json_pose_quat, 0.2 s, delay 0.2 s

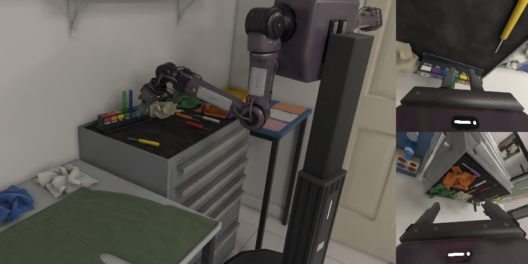R 404 -190 1158, 35 66 -67, -88 47 0, 110. L 487 405 1045, 48 21 -85, -40 91 0, 33. Base. Camera -652 1168 1545, 67 -64 -39, -67 -74 7
{"right": {"position": [0.404, -0.190, 1.158], "rotation": [0.350, -0.468, 0.784, 0.209], "gripper": 0.110}, "left": {"position": [0.487, 0.405, 1.045], "rotation": [0.270, -0.198, 0.941, 0.057], "gripper": 0.033}, "base": [0.000, 0.000, 0.000]}

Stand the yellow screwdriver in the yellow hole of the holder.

{"left": {"position": [0.480, 0.405, 1.041], "rotation": [0.224, -0.192, 0.954, 0.045]}}
